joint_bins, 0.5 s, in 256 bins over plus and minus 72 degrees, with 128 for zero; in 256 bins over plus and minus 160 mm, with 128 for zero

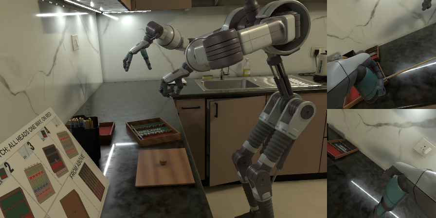R joints 74 65 -40 121 -124 82 -135, 676 -332 1067, 0 0 -100, 100 0 0, 119, tips 21 -14 152, 30 130 154, 6 130 155. L joints 106 38 -101 137 33 -89 110, 548 1 945, 8 -12 -99, -99 -8 -7, 0, tips 24 -48 133, 28 -68 136, 9 -55 80. Torso joints 471. Base. Camera 814 1361 1284, -16 -95 -28, -98 18 -4

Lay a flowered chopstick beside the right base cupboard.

128 128 128 128 128 128 128 255 128 128 128 128 128 128 128 128 128 115 113 122 113 120 129 136 0 128 128 128 128 128 128 128 128 128 128 128 128 128
